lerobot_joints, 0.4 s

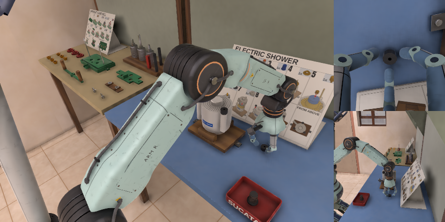R joints 17 36 77 4 56 -58, 542 -175 28, 0 0 -100, 78 63 0, 40, tips 0 -28 147, 24 14 147, -24 14 146. Torso joints 184. Camera -94 -310 658, 58 55 -60, 62 -77 -11
{"j1.pos": 17.5, "j2.pos": 36.3, "j3.pos": 77.2, "j4.pos": 4.0, "j5.pos": 56.4, "j6.pos": -58.1, "grip.pos": 28, "thumb_x.pos": 0.0, "thumb_y.pos": -27.7, "thumb_z.pos": 146.5, "index_x.pos": 24.5, "index_y.pos": 13.8, "index_z.pos": 146.5, "middle_x.pos": -24.2, "middle_y.pos": 13.8, "middle_z.pos": 146.3, "t1.pos": 184.5}

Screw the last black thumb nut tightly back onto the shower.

{"j1.pos": 17.4, "j2.pos": 37.0, "j3.pos": 77.6, "j4.pos": 4.0, "j5.pos": 55.2, "j6.pos": -58.1, "grip.pos": 28, "thumb_x.pos": 0.0, "thumb_y.pos": -27.7, "thumb_z.pos": 146.6, "index_x.pos": 24.8, "index_y.pos": 13.7, "index_z.pos": 145.8, "middle_x.pos": -23.6, "middle_y.pos": 14.6, "middle_z.pos": 146.9, "t1.pos": 184.5}
